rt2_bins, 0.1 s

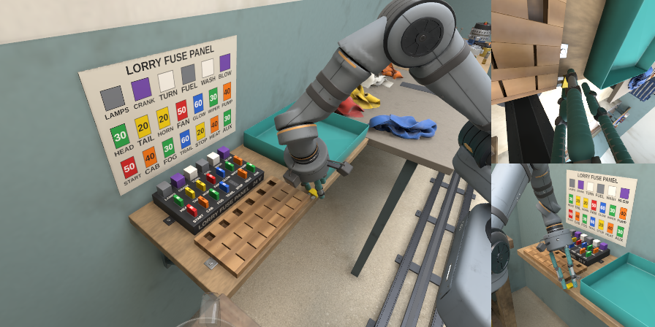R 470 -62 23, -6 -52 -85, 81 -52 26, 38. Base. Camera 265 519 542, 50 -62 -61, -76 -65 3

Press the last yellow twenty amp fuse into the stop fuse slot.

0 128 128 128 128 128 128 187 128 128 128
